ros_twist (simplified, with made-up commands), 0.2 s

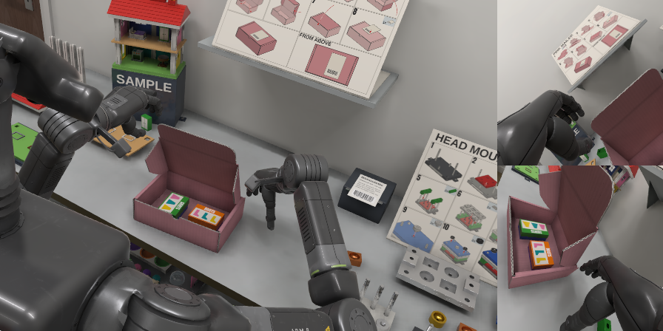R 570 -170 97, 5 4 -100, 69 72 6, 96, tips 15 -10 124, 21 103 125, 4 103 126, -13 104 121, -28 102 104. L 512 99 265, 68 -3 -73, -72 16 -67, 40, tips 14 -19 124, 21 -74 125, 4 -74 125, -13 -74 122, -27 -77 109. Base. Camera -232 -383 793, 78 25 -58, 39 -91 13

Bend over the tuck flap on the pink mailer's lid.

right_twist: {linear: {x: 0.092, y: 0.123, z: -0.019}, angular: {x: 0.46, y: 1.12, z: -0.24}}
right_gripper: {position: 0.096}
right_thumb: {thumb_x: 0.000, thumb_y: 0.000, thumb_z: 0.000}
right_index: {index_x: 0.000, index_y: 0.000, index_z: 0.000}
right_middle: {middle_x: 0.000, middle_y: 0.000, middle_z: 0.000}
right_ring: {ring_x: 0.000, ring_y: 0.000, ring_z: 0.000}
right_little: {little_x: 0.000, little_y: 0.000, little_z: 0.000}
left_twist: {linear: {x: -0.010, y: -0.103, z: 0.035}, angular: {x: -0.55, y: 0.30, z: 0.16}}
left_gripper: {position: 0.040}
left_thumb: {thumb_x: 0.000, thumb_y: 0.000, thumb_z: 0.000}
left_index: {index_x: 0.000, index_y: 0.000, index_z: 0.000}
left_middle: {middle_x: 0.000, middle_y: 0.000, middle_z: 0.000}
left_ring: {ring_x: 0.000, ring_y: 0.000, ring_z: 0.000}
left_little: {little_x: 0.000, little_y: 0.000, little_z: 0.000}
cmd_vel: {linear: {x: 0.000, y: 0.000}, angular: {z: 0.00}}
